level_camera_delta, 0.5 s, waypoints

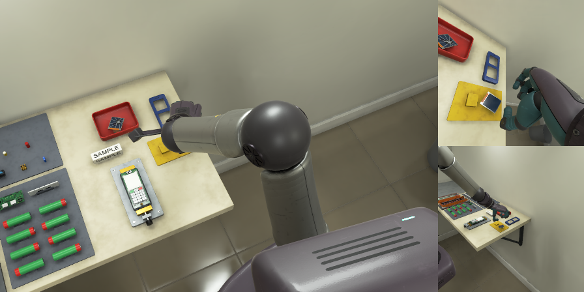R -60 1020 635, 10 99 11, -8 -10 99, 26, tips 17 19 106, 16 75 108, 7 44 74, -10 40 66, -22 39 59. Base. Camera 1089, 3 87 50, 100 -3 0

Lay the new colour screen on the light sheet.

R500539500500500500500t500500500i501501500m500500500r500500499l500500499
